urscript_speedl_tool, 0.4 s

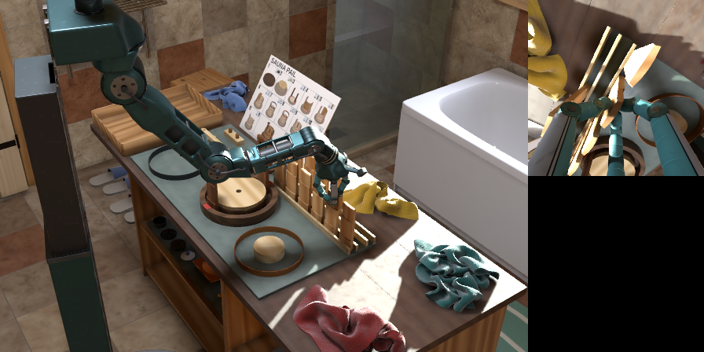R 186 1198 1632, 5 100 3, -83 6 -55, 11, tips 0 -17 152, 10 6 150, -10 6 150. Base. Camera 2184, -1 56 83, 100 1 0

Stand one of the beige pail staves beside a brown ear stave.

speedl(in_tool([-0.004, 0.036, -0.090, -0.08, 0.00, -0.04]), a=5)
rq_move(255)
set_thumb([0.000, 0.000, 0.000])
set_index([0.003, -0.003, 0.002])
set_middle([-0.003, -0.004, 0.001])
set_base([0.000, 0.000, 0.000])
